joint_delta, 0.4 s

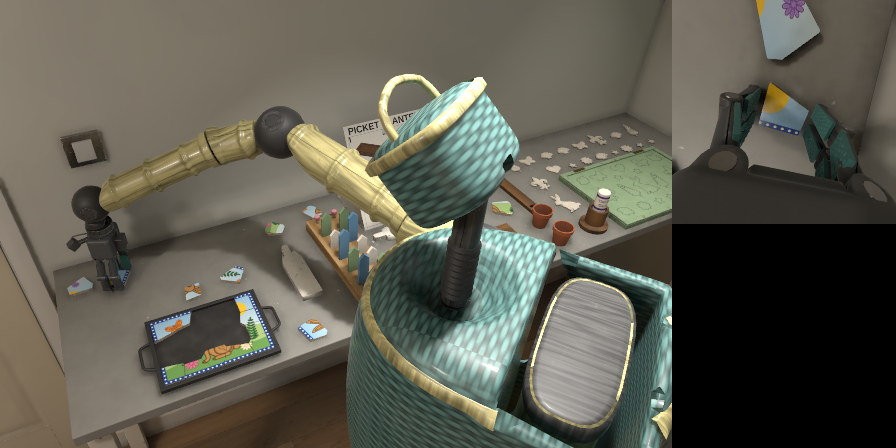R joints 102 16 55 63 116 69 8, 944 -76 20, 0 0 -100, 52 -86 0, 68. Torso joints 639. Base. Camera -81 582 1057, 38 -68 -63, -87 -48 -1

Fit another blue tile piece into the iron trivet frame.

R502502499506497495504479 B500500500
